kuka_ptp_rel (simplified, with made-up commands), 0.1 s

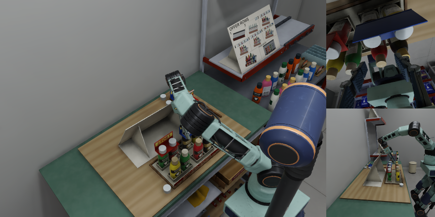R joints -42 50 -66 90 33 96 -31, 434 7 187, -46 0 -89, 0 -100 0, 70. Torso joints 374. Base. Camera -199 662 1239, 57 -43 -70, -65 -76 -6

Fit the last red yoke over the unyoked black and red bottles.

PTP_REL {A1 -0.41, A2 -0.19, A3 -0.56, A4 0.22, A5 0.26, A6 -0.55, A7 -0.06}
GRIP(103.2)
